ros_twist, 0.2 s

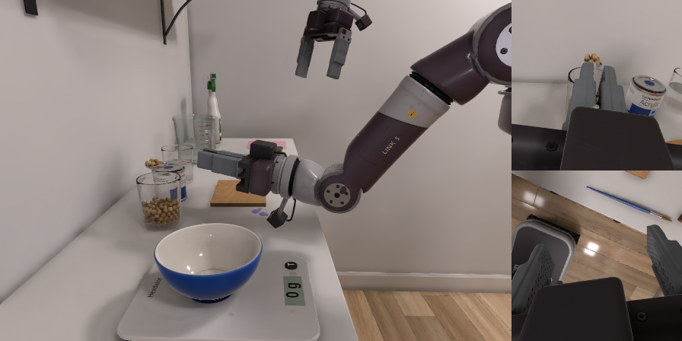R 503 -235 278, 22 14 -97, 56 -83 1, 94. L 710 -11 138, 95 -28 12, -29 -96 2, 8. Camera 606 557 285, 4 -96 -28, -100 -4 0

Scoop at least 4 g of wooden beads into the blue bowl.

right_twist: {linear: {x: 0.000, y: 0.000, z: 0.000}, angular: {x: 0.00, y: 0.00, z: 0.00}}
right_gripper: {position: 0.094}
left_twist: {linear: {x: -0.039, y: 0.047, z: 0.030}, angular: {x: -0.04, y: -0.13, z: 0.04}}
left_gripper: {position: 0.000}
